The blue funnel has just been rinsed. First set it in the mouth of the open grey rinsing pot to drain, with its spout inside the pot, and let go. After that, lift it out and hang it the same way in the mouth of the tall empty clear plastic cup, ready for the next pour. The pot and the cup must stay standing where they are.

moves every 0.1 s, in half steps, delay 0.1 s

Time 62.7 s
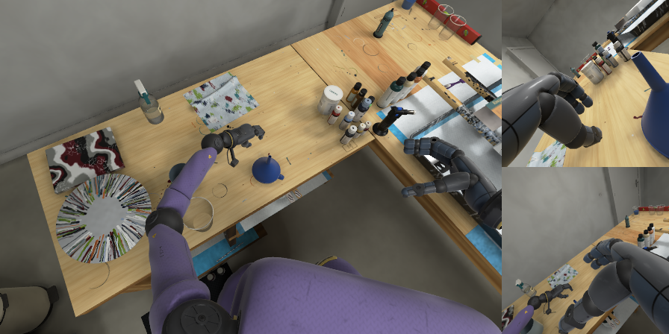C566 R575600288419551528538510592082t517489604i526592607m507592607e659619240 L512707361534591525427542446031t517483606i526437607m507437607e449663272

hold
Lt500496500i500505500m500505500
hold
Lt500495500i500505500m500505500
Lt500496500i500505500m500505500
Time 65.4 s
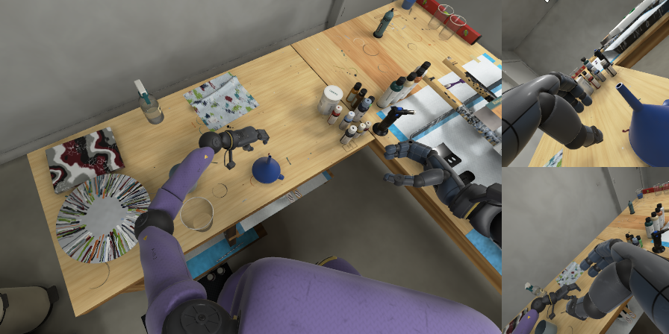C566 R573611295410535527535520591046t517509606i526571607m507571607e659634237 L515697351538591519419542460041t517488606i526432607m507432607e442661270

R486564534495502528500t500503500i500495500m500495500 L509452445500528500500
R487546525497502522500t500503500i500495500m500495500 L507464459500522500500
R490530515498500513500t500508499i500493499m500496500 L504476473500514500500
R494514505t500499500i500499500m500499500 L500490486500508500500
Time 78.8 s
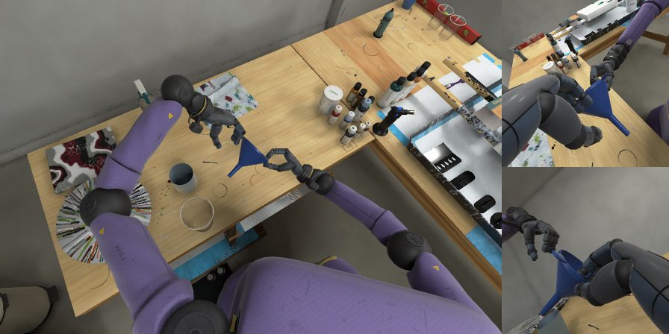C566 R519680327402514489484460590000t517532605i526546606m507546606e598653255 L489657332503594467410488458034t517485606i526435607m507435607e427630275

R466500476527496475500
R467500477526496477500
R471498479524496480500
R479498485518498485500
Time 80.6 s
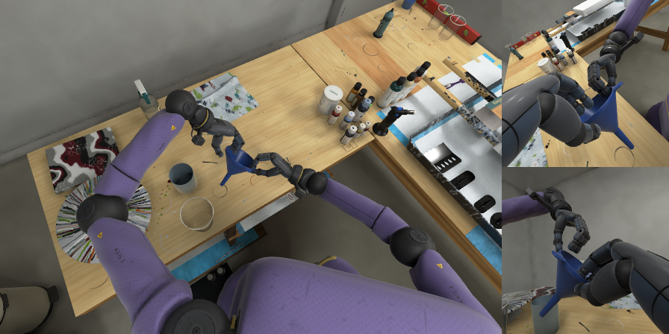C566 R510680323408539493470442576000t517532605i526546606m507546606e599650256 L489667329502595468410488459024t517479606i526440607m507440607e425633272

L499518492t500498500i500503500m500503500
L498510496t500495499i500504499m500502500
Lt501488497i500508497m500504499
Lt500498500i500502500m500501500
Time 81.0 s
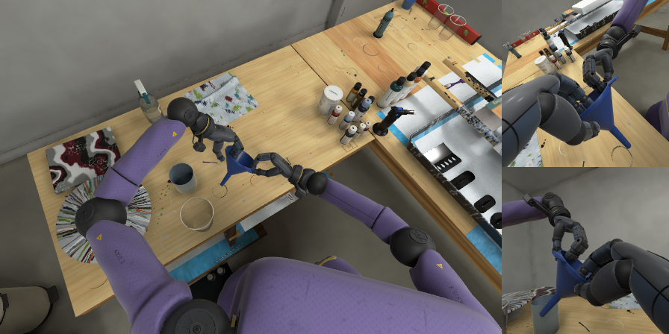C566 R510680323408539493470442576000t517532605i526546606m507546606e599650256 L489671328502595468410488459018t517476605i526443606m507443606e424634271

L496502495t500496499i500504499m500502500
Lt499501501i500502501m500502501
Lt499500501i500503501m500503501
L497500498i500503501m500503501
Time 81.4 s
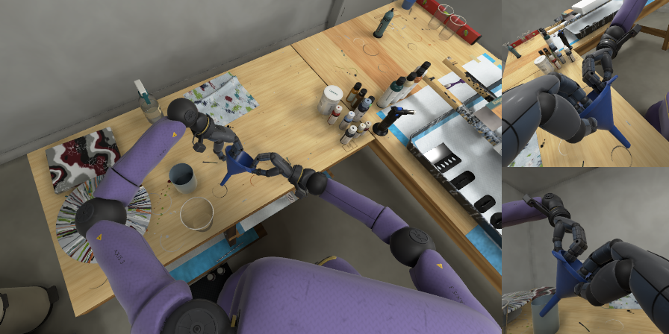C566 R510680323408539493470442576000t517532605i526546606m507546606e599650256 L489671327502595468410488459008t517470604i526447606m507447606e424635271

Lt500498501i500504501m500504501
Lt500497500i500505500m500505500
Lt500496500i500505500m500505500
Lt500496500i500503500m500505500
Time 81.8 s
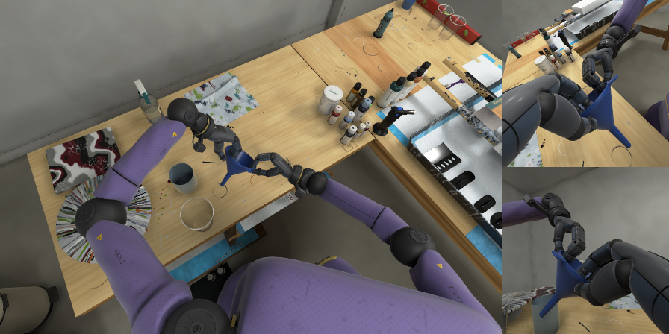C566 R510680323408539493470442576000t517532605i526546606m507546606e599650256 L489671328502595468410488459003t517470605i526451607m507451607e424635271

Lt500498499i500503499m500502499
Lt501491496i500507496m500504497
Lt502484493i500511493m500506496
Lt502483493i500512494
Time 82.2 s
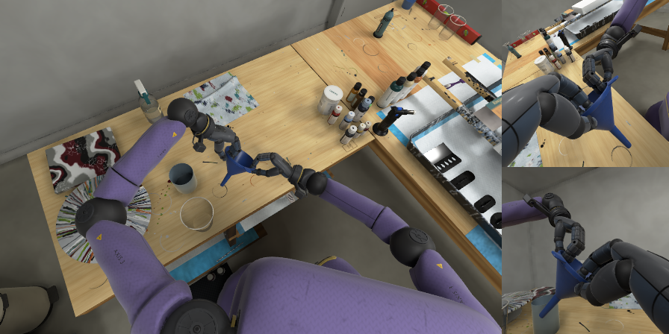C566 R510680322408539493470442576000t517532605i526546606m507546606e599650256 L489671328502595468410488459000t517468605i526453607m507453607e424635271

Lm500506497
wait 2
Rt500509497i500494497m500497499
Rt500499500i500499500m500499500
Rt500498500i500502500m500502500
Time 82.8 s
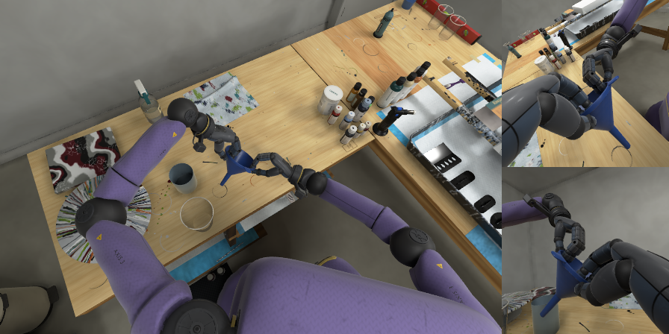C566 R510680322408539493470442576000t517532605i526546607m507546607e599650256 L489671328502595468410488459000t517467605i526454606m507454606e424635271

Rt500496500i500504500m500504500
Rt500491499i500512499m500511499
Rt500487500i500513500m500513500
Rt500490500
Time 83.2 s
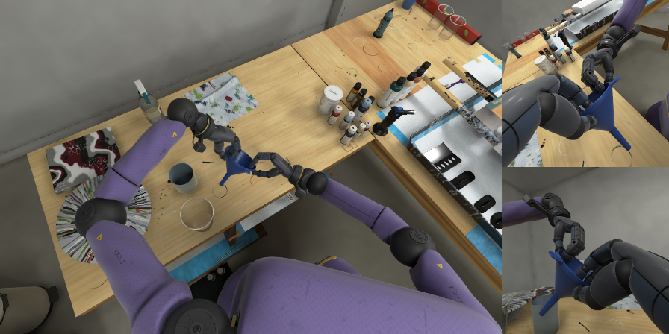C566 R510680323408539493470442576014t517525605i526554607m507554607e599650256 L489671328502595468410488459000t517467605i526454606m507454606e424635271

Rt500497500i500504500
Rm500501500
hold
R503498495t500497501i500504500m500504500
R512494496
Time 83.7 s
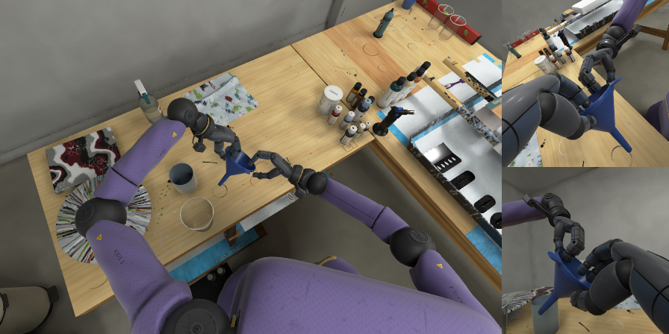C566 R510680323408539493470442576026t517519605i526561607m507561607e599650256 L489671328502595468410488459000t517467605i526454606m507454606e424635271

R527488497t500497500 L495498497
R541480494 L489492495504498498500
R555476487 L479480492508494496500
R563476480e578478501 L466468489513488492500
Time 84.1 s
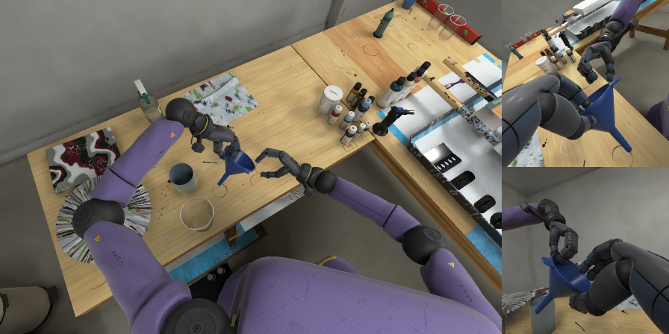C566 R518677323408539493470442576033t517516606i526565607m507565607e606649257 L488669327503595470410489458000t517467605i526454606m507454606e423634270

R567476474 L455456483520484489500
R569478468 L443450480524482487500
R567478464 L437450478526480484500
R564480464e570470483 L437456478527478482500
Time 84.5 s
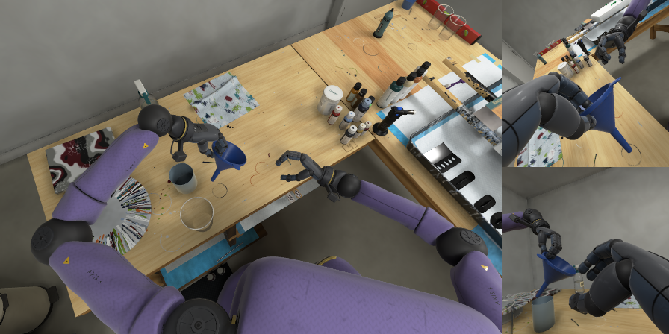C566 R533673317408539493470442576033t517516605i526565607m507565607e625645255 L479659325513598486416504447000t517467605i526454606m507454606e413627259

R552482471 L437468478526478484500
R539488479 L436480480526480484500
R523494484 L437494478526480484500
R510496490 L437506478526478484500
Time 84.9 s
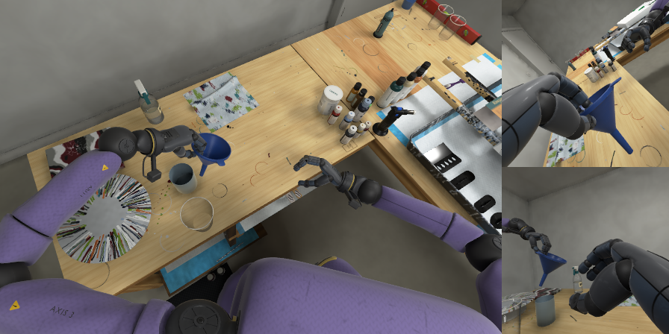C566 R544669312408539493470442576033t517516605i526565607m507565607e638641251 L467653322525596508427524437000t517467605i526454606m507454606e403609239

L438516481525480486500
R497500498 L444526483524482487500
L450532484521484488500e494522477
L454536485519486491500e495530482
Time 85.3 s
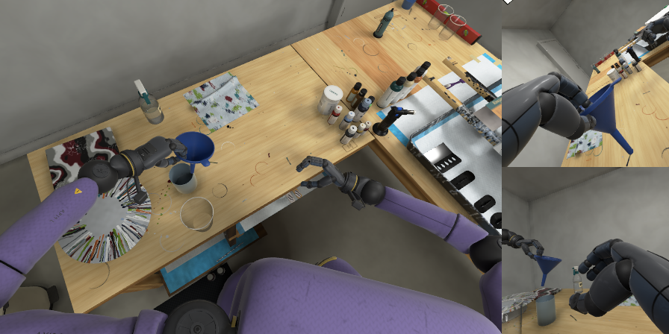C566 R545669312408539493470442576033t517516605i526565607m507565607e640640250 L456656319532590530440544433000t517467605i526454606m507454606e401603225

L456540486517486493500e496542485
L459542486516486491500e495548482
L459546486517486490500e498556486
Re495496504 L459548486519486491500e500558486
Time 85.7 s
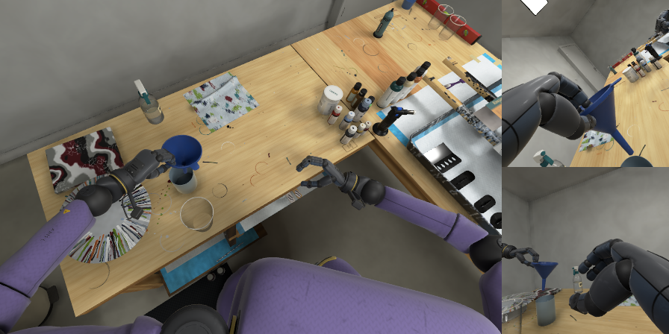C566 R545669312408539493470442576033t517516605i526565607m507565607e640640250 L448663317535582545451557434000t517467605i526454606m507454606e400612217

L465548488516488491500e504556491
L472538490512490494500e504544498
L480526493508492496500
L488514496504496498500
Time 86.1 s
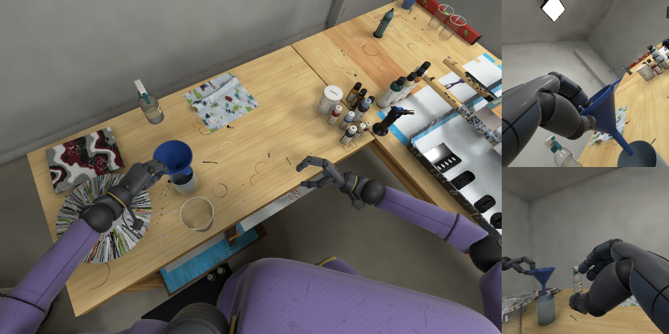C566 R545669312408539493470442576033t517516605i526565607m507565607e640640250 L441672315535575556460566436000t517467605i526454606m507454606e401623211

L494504498503500500500
hold
hold
L497510498
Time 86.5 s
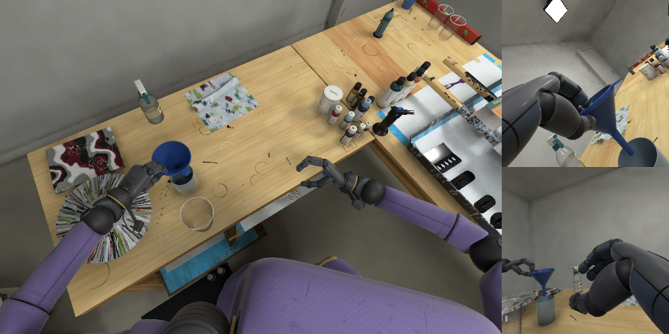C566 R545669312408539493470442576033t517516605i526565607m507565607e640640250 L441673315535574558461567437000t517467605i526454606m507454606e401626210

L496524499500500497500
L496540502501500496500
L496552502501500496500
L497548500501500496500e502520536
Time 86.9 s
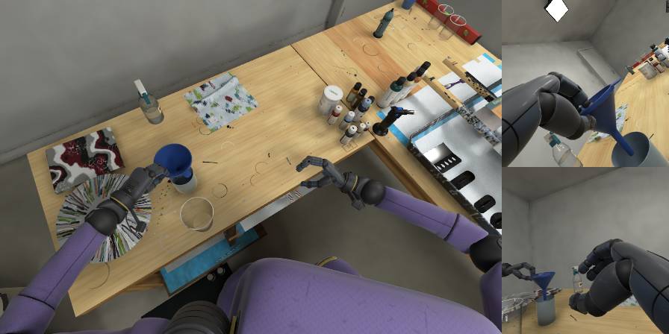C566 R545669312408539493470442576033t517516605i526565607m507565607e640640250 L441679315536573558462568437000t517467605i526454606m507454606e402628211

L497536498e496486548
L495532497e492458570
L496534499e496460575
L494534501e502472577
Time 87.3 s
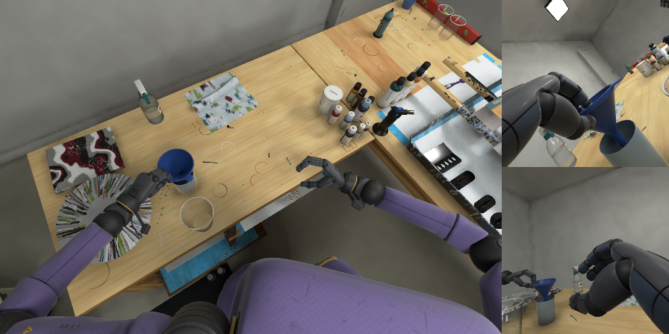C566 R545669312408539493470442576033t517516605i526565607m507565607e640640250 L441687315537573558463569437000t517467605i526454606m507454606e401626220

L494538501e507478581
L496540499e513488580
L496534499
L496520499
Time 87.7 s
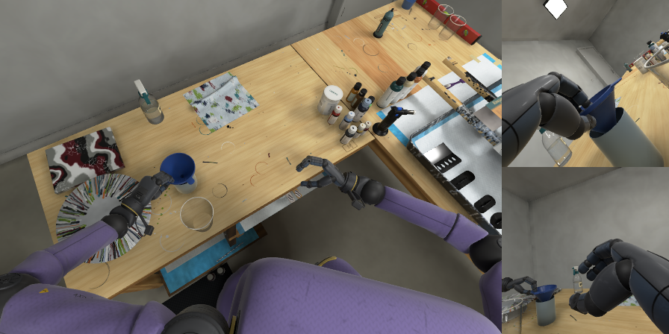C566 R545669312408539493470442576033t517516605i526565607m507565607e640640250 L441695315538572558463569438000t517467605i526454606m507454606e402621234

L497512498
L497506498
hold
hold
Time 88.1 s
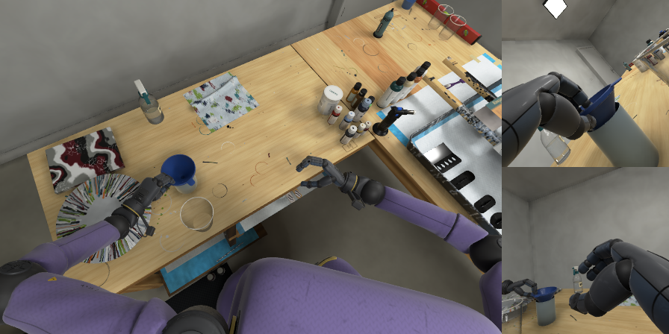C566 R545669312408539493470442576033t517516605i526565607m507565607e640640250 L441698315538572558463569437000t517467605i526454606m507454606e403621238

hold
hold
hold
L497502500
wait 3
Lt501490497i500507497m500503499
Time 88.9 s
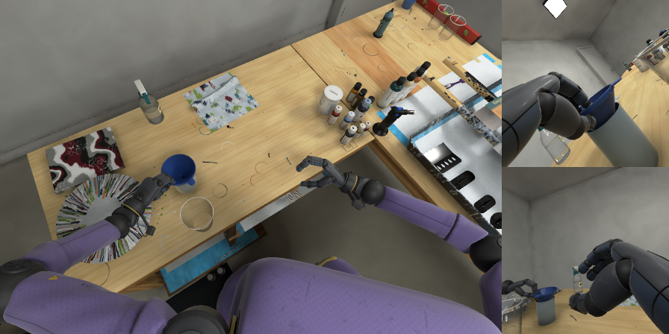C566 R545669312408539493470442576033t517516605i526565607m507565607e640640250 L441698316538572558463569437000t517467605i526454606m507454606e403621239

Lt500498500i500501500m500501500
Lt500502500i500498500m500498500
Lt500504500i500496500m500496500
Lt500508499i500491499m500492499
Lt500511500i500490500m500489500
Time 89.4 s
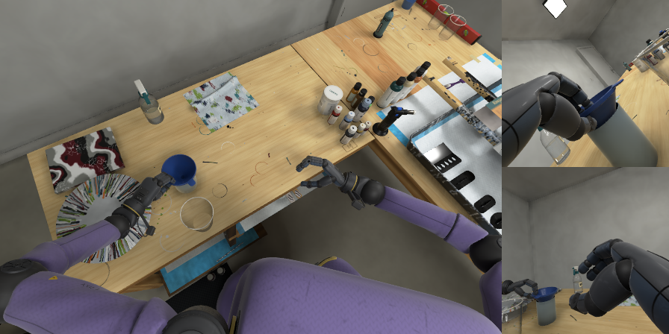C566 R545669312408539493470442576033t517516605i526565607m507565607e640640250 L441698316538572558463569437004t517470605i526450607m507450607e403621239

Lt500508501m500492500
Lt500503501
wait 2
L495500497t500506500i500494500m500494500
L495496494
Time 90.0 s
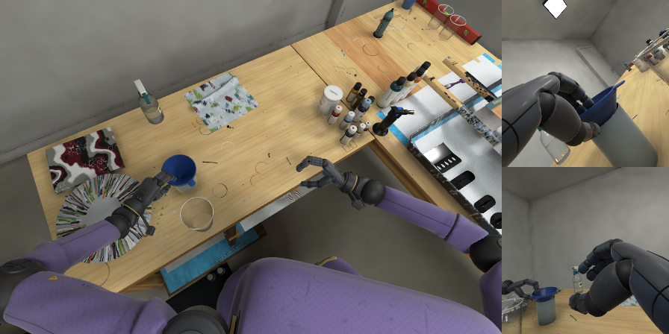C566 R545669312408539493470442576033t517516605i526565607m507565607e640640250 L441698316538572558463569437022t517478606i526441607m507441607e403621239

L491488489
L485480482e492494477
L482474477e491488471
L481472475e493488468
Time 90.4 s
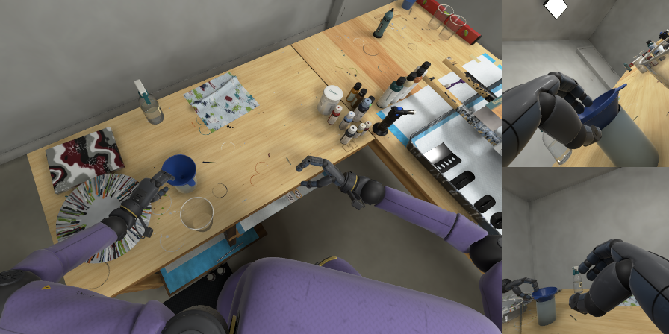C566 R545669312408539493470442576033t517516605i526565607m507565607e640640250 L439695314537572558463569437033t516484606i526435607m507435607e402620234

L482474477e493488471
L485480482e496490485
L489488488e498492496
L492496494e498498503
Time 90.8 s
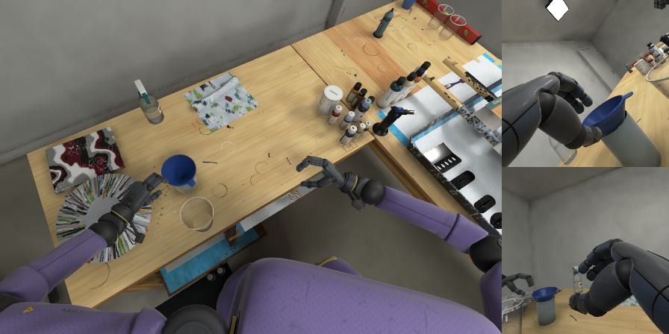C566 R545669312408539493470442576033t517516605i526565607m507565607e640640250 L436689309538573558463569437033t516484606i526435607m507435607e401617226

L495500497e499502509
hold
hold
L499504502498500503500
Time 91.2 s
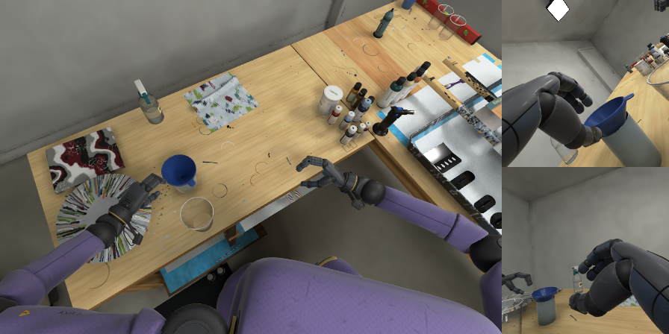C566 R545669312408539493470442576033t517516605i526565607m507565607e640640250 L436689308538572558463569437033t516484606i526435607m507435607e401616225

L504508505497500508500
L510514510495498511500
L515520513492498514500t500494500i500505500m500505500
L514524515492500514500
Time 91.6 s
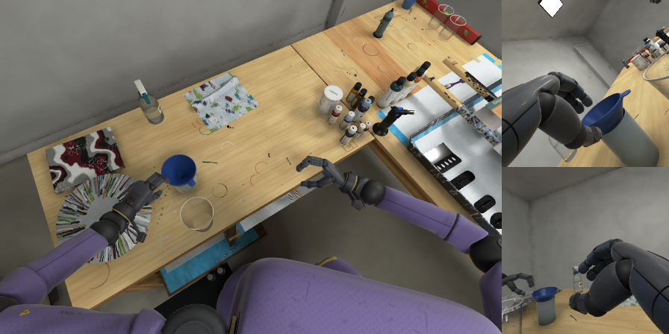C566 R545669312408539493470442576033t517516605i526565607m507565607e640640250 L438691310532577556460564435033t516484606i526435607m507435607e401616225

L513526516495500511500i500505500m500505500
L509526516t500499500i500501500m500501500
L505522513499500502500t501495499i500504499m500502499
L500514510t500498500i500503500m500503500
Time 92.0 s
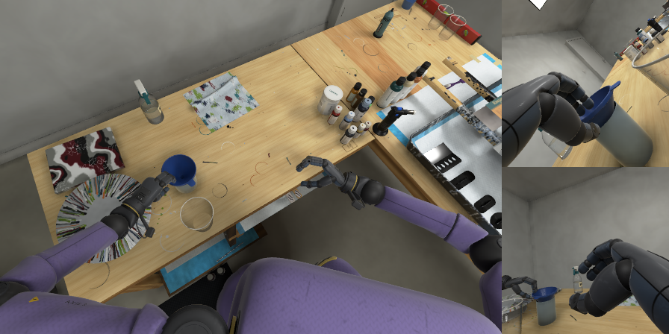C566 R545669312408539493470442576033t517516605i526565607m507565607e640640250 L441696314527580553455559433023t517479606i526440607m507440607e401618230

L497510505t500494499i500505499m500503500
Lt500501500i500499500m500499500
Lt500501500i500499500m500499500
hold
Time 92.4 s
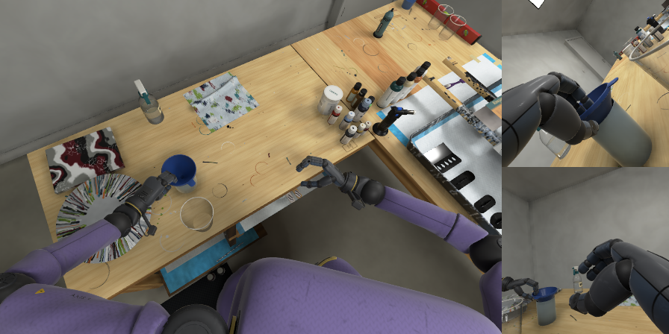C566 R545669312408539493470442576033t517516605i526565607m507565607e640640250 L441698315527581553455559433018t517476605i526442606m507442606e402619234

Lt500497500i500504500m500504500
hold
Lt500496500i500504500m500504500
Lt500497500i500504500m500504500
Lt500497500i500504500m500504500
Lt500497500i500504500m500504500
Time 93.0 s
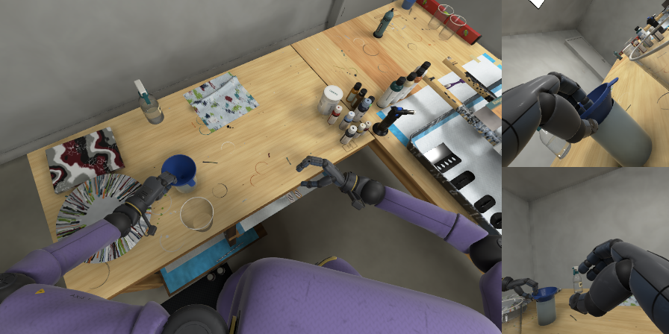C566 R545669312408539493470442576033t517516605i526565607m507565607e640640250 L441698315527581553455559433009t517472605i526448606m507448606e402619234

Lt500497500i500504500m500504500
Lt500497500i500504500m500504500
Lt500497500i500505500m500505500
Lt500498499i500502499m500500499
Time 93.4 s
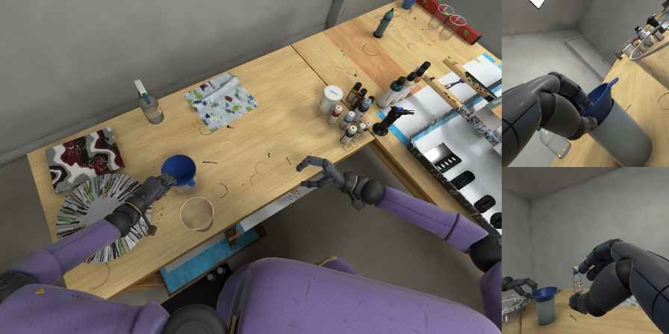C566 R545669312408539493470442576033t517516605i526565607m507565607e640640250 L441698315527581553455559433001t517469605i526452607m507452607e402619234

Lt501491497i500505497m500502499
Lt501484494i500509495m500504498
Lt501484493i500510494m500505497
Lt501484494i500511494m500506497
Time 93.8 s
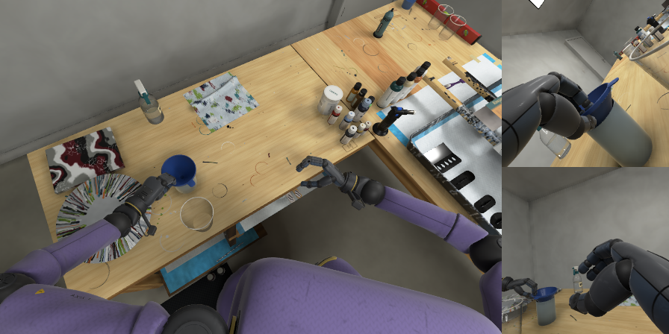C566 R545669312408539493470442576033t517516605i526565607m507565607e640640250 L441698315527581553455559433000t517467605i526453606m507453606e402619234

hold
hold
L496492499
L496482499
L497462498
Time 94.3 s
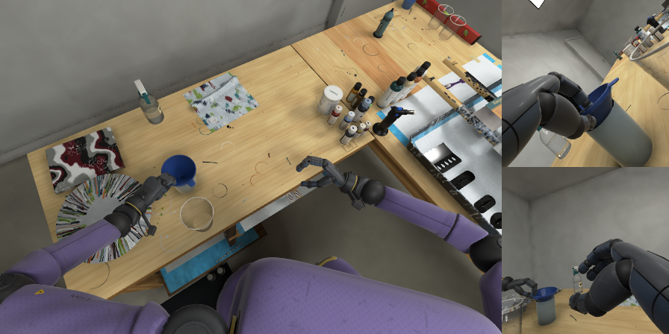C566 R545669312408539493470442576033t517516605i526565607m507565607e640640250 L441697315527581553455559433000t517467605i526454606m507453606e402618233

L497442498
R498500496 L497422498
L496408495
L498404489501500498500
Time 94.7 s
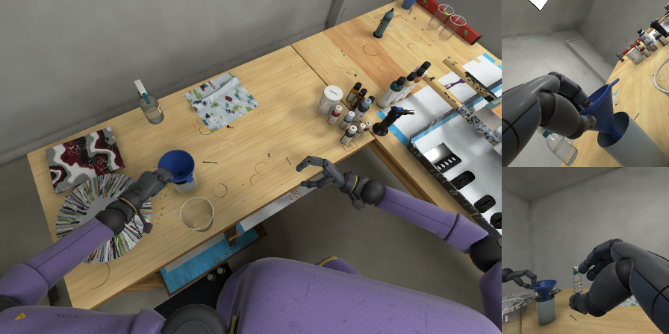C566 R545669312408539493470442576033t517516605i526565607m507565607e640640250 L442685315527581553455559433000t517467605i526453606m507453606e400615223

L502404480502502497500
L511412464502504497500
L517422448503504495500
L523436436505506493500
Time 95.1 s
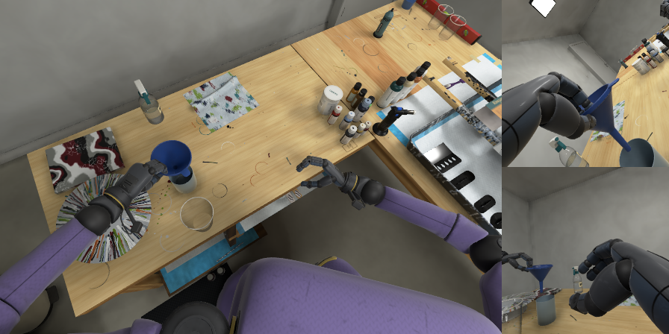C566 R545669312408539493470442576033t517516605i526565607m507565607e640640250 L443664311528580553455560434000t517467605i526453606m507453606e401605211

L528452425503506492500
L531478417504506491500
L532502415504508491500
L530520423505508493500
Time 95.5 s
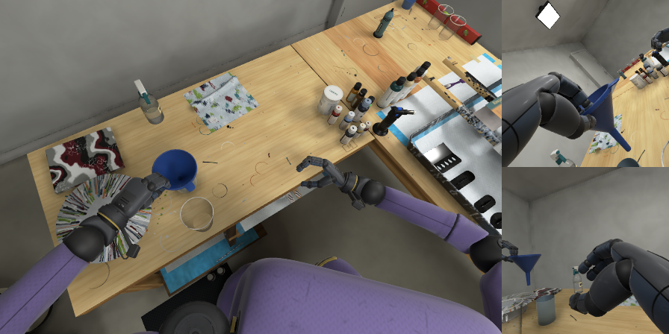C566 R545669312408539493470442576033t517516605i526565607m507565607e640640250 L450654295534577554456564437000t517467605i526453606m507453606e406596196

L524532434505506493500
L516532450503504495500
L509526467501504496500
L501514484
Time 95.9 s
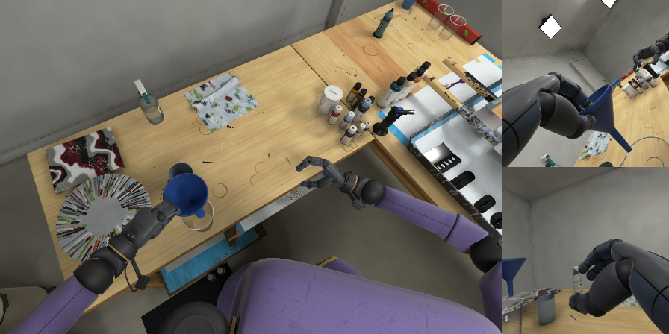C566 R545669312408539493470442576033t517516605i526565607m507565607e640640250 L457659281540574555456568441000t517467605i526453606m507453606e408597189

hold
hold
hold
hold
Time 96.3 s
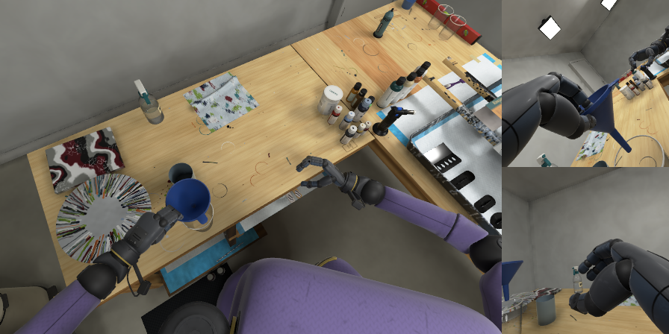C566 R545669312408539493470442576033t517516605i526565607m507565607e640640250 L458660279541574554456568441000t517467605i526453606m507453606e408597189

hold
L494502498
hold
L494502498
L494502498
hold
L494504498
L495512497500500500500
L497526498499500502500
L497544498497500500500
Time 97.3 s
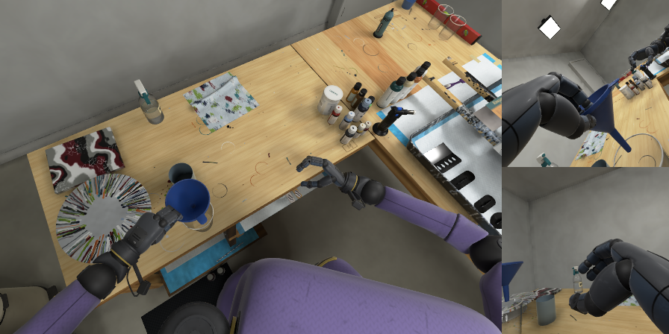C566 R545669312408539493470442576033t517516605i526565607m507565607e640640250 L458661279541574554456568441000t517467605i526453606m507453606e408598189

L495560497497500500500
L495572497497500500500
L497574498497500500500
L497568498497500500500
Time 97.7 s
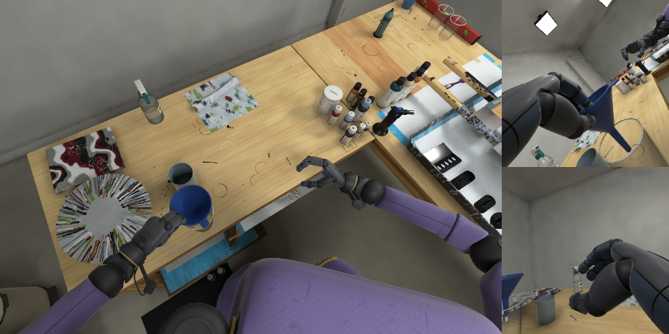C566 R545669312408539493470442576033t517516605i526565607m507565607e640640250 L458673278540575552455566440000t517467605i526453606m507453606e405606194

L497556498
L496540499
L496526499
L494516498
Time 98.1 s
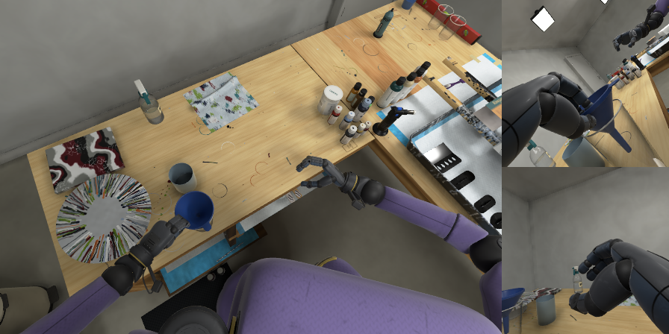C566 R545669312408539493470442576033t517516605i526565607m507565607e640640250 L458685278540576551455565439000t517467605i526453606m507453606e403614199

L494510498
hold
hold
hold
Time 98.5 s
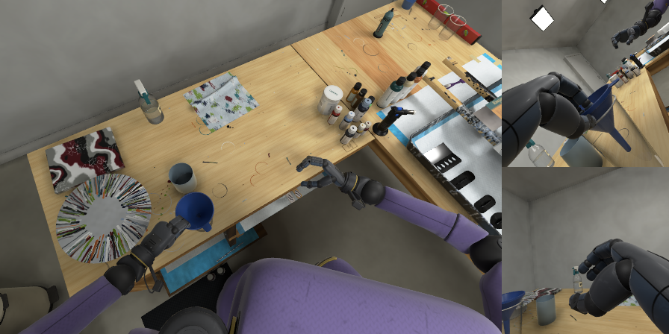C566 R545669312408539493470442576033t517516605i526565607m507565607e640640250 L458688278540576551455565439000t517467605i526453606m507453606e402615200

Lt501492497i500506498m500503499
Lt500499500i500499500m500499500
Lt500502500i500498500m500498500
L497502498t500504500i500496500m500496500
Lt500510500i500490500m500492500
Lt500511500m500490500
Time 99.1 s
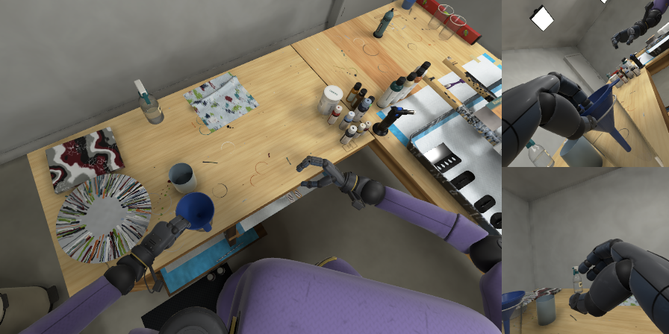C566 R545669312408539493470442576033t517516605i526565607m507565607e640640250 L458688278540576551455565439003t517469605i526451606m507451606e402615200

Lt500507500m500493500
hold
Li500499500
hold
L492498497t500506500i500494500m500494500
